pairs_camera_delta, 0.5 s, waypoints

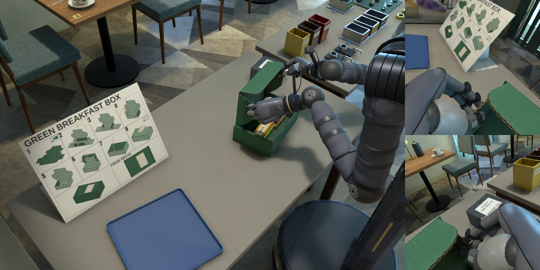R 295 -231 1440, -75 36 55, 16 -72 68, 0, tips 19 41 124, 24 56 126, 9 54 124, -10 42 56, -22 42 51. L 170 -95 1309, -41 -2 91, 85 -37 37, 0, tips 20 -40 124, 26 -56 126, 7 -52 124, -10 -43 55, -22 -42 50. Base. Camera 1071, 0 -69 -72

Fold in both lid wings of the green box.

R: position x=+8 y=+16 z=-4 rotation rx=+0.5 ry=-3.5 rz=+1.4 grip=+1 thumb thumb_x=-2 thumb_y=+30 thumb_z=-15 index index_x=-5 index_y=-20 index_z=-9 middle middle_x=-4 middle_y=-15 middle_z=-8 ring ring_x=+0 ring_y=+1 ring_z=+0 little little_x=+1 little_y=-2 little_z=+1 | L: position x=+16 y=+6 z=+6 rotation rx=+3.1 ry=-0.4 rz=+2.2 thumb thumb_x=-4 thumb_y=-29 thumb_z=-15 index index_x=-6 index_y=+18 index_z=-8 middle middle_x=-2 middle_y=+13 middle_z=-7 ring ring_x=+0 ring_y=+0 ring_z=+0 little little_x=+1 little_y=+1 little_z=+1 | base forward=+0 left=+0 turn_left=+0.0
